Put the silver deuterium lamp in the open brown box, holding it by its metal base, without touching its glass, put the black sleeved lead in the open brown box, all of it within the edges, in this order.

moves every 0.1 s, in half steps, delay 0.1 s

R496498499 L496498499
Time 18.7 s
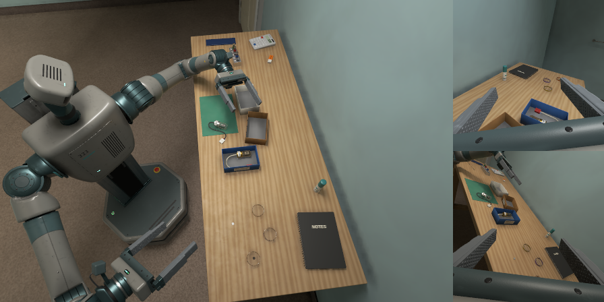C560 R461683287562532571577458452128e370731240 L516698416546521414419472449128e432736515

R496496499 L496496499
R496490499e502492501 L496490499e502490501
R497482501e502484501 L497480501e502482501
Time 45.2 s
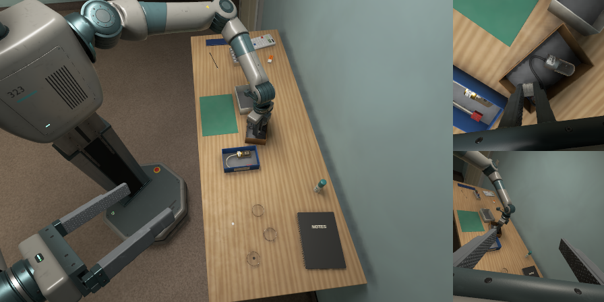C560 R461604287562532571577458452128e370652240 L530743414500600500565500576019e489638479

L497540501
L496522499
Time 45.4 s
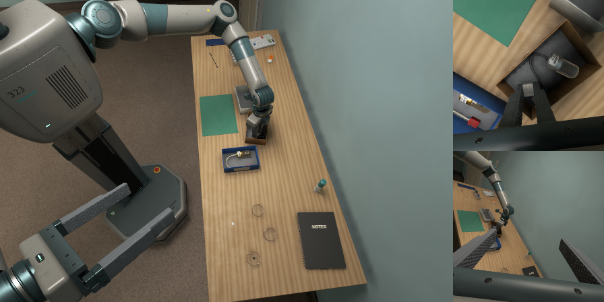C560 R461605287562532571577458452128e370652240 L530748414499600500566500575019e489640478

hold
hold
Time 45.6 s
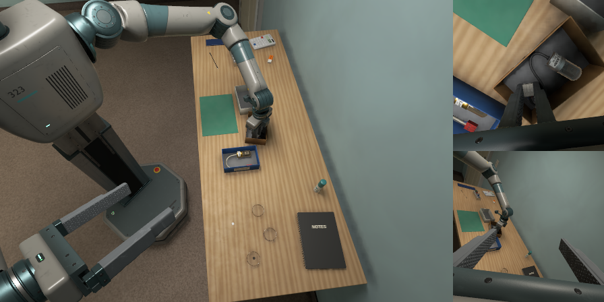C560 R461605287562532571577458452128e370652240 L530750414500600500566500575019e489642477

L497498501
hold
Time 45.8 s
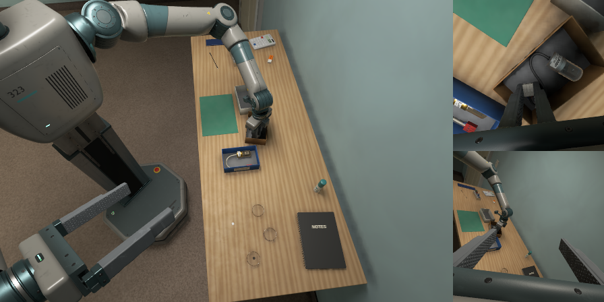C560 R461604287562532571577458452128e370652240 L529751414500600500566500575019e489642477

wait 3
L497498501
hold
hold
L498498499500500500511
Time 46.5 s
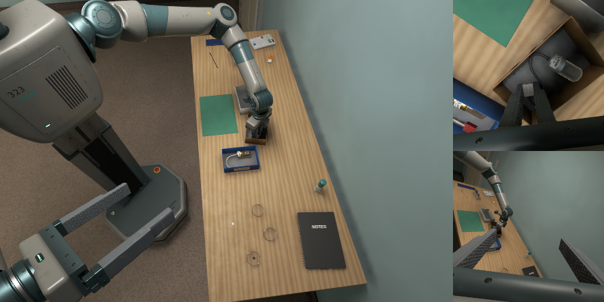C560 R461605287562532571577458452128e370652240 L530751414500600500566500575019e489642477

hold
hold
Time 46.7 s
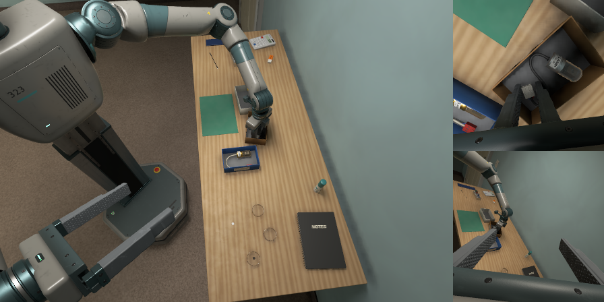C560 R461605287562532571577458452128e370652240 L530751414500600500566500575030e489642477

L498496499
L493496502500496500500
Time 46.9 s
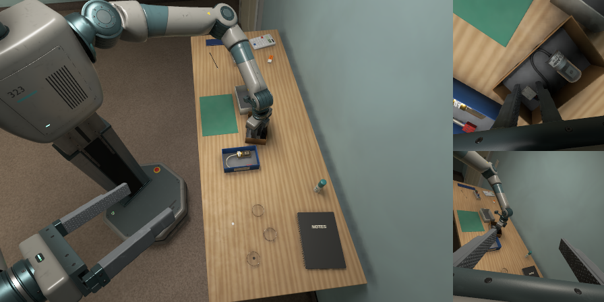C560 R461605287562532571577458452128e370652240 L530751414500600500566500575030e489642477

L488494504500486500500
L480484508500474500500
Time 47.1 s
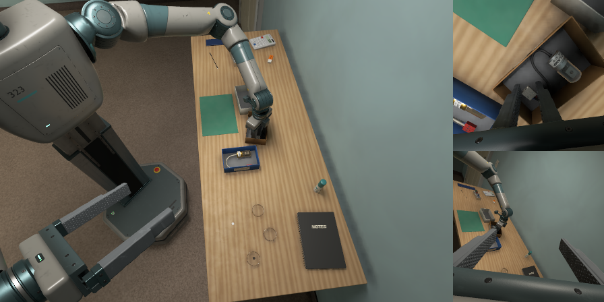C560 R461605287562532571577458452128e370652240 L529751414500600500565500576030e489642477

L475466510500466500500
L474438508499470497500
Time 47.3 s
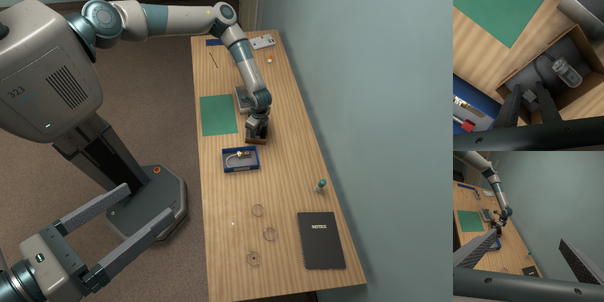C560 R461605287562532571577458452128e370652240 L528750415500600500558500581030e488641478

L479410505
L480392503498492482521
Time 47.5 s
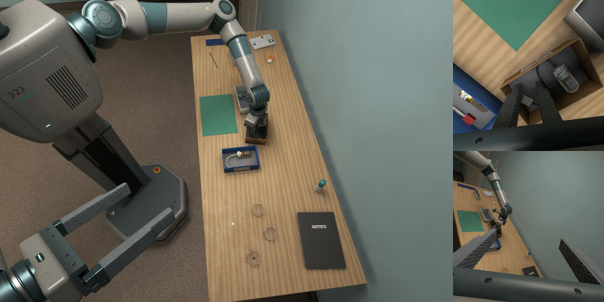C560 R461605287562532571577458452128e370652240 L526744416501600500551500586030e487639481

L475388506498498459500
L467396503497500444527
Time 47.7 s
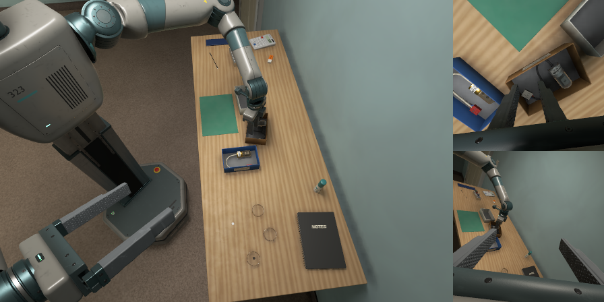C560 R461605287562532571577458452128e370652240 L525735416506600500549497587051e486634485

L463404502495500438500
L467422498496500447504
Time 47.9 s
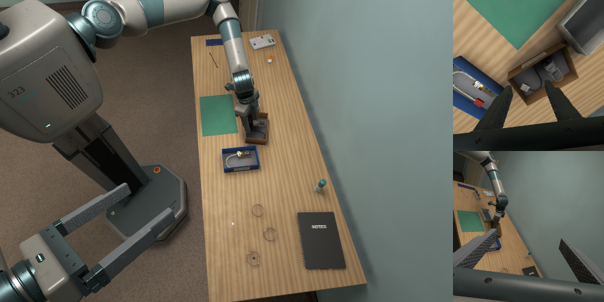C560 R461604287562532572577458452128e370652240 L522726416524597499548489587066e483629491

L475442497495500462500
L486464497498500476500
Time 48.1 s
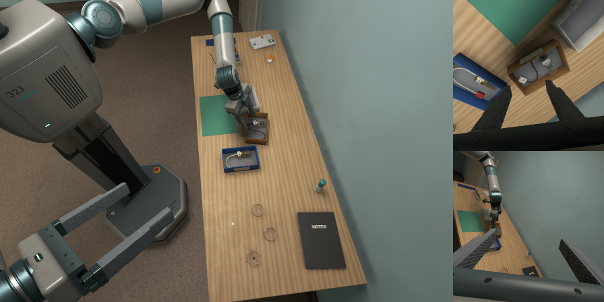C560 R461604287562532571577458452128e370652240 L519720417539592498546483587070e480625495

L494482498
hold
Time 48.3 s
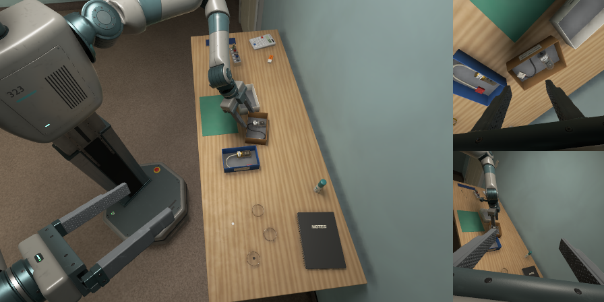C560 R461604287562532571577458452128e370652240 L518717416545589497544481588070e479624497

hold
hold
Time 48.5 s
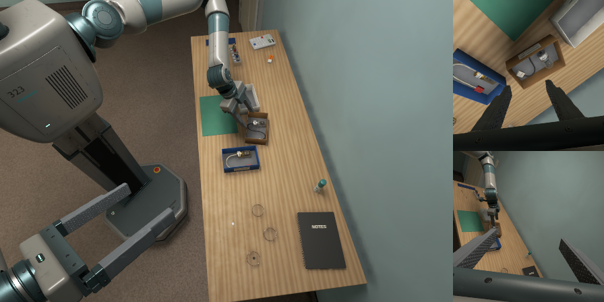C560 R461605287562532571577458452128e370652240 L518717416545589497544480588070e479625497

hold
hold
hold
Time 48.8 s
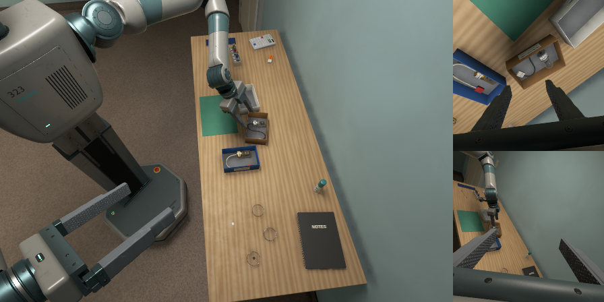C560 R461604287562532571577458452128e370652240 L518717416545589497544480588070e479625497

hold
hold
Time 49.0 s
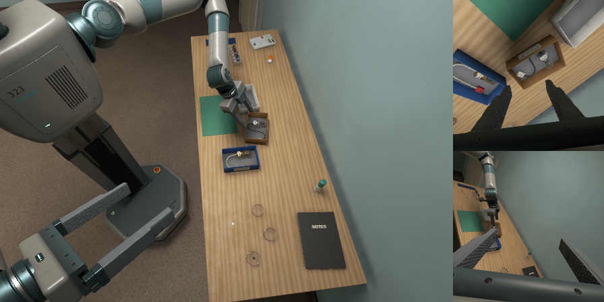C560 R461604287562532571577458452128e370652240 L518717416545589497544480587070e479625497

hold
hold
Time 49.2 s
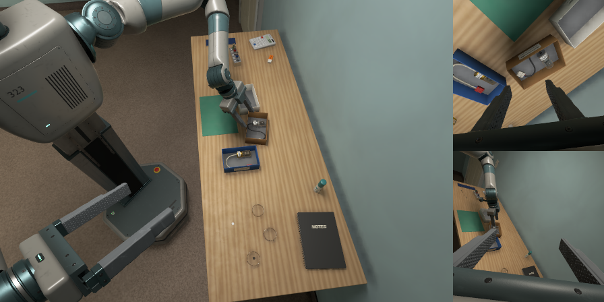C560 R461605287562532571577458452128e370652240 L518717416545589497544480587070e479625497

hold
hold
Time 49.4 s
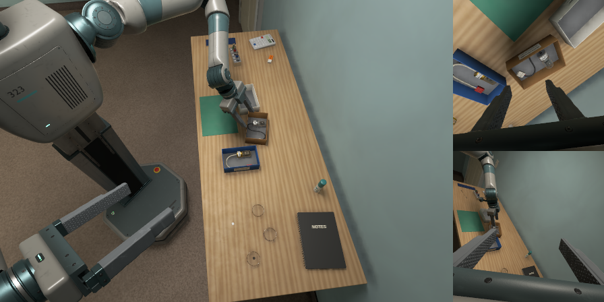C560 R461605287562532571577458452128e370652240 L518717416545589497544480587070e479625497

done
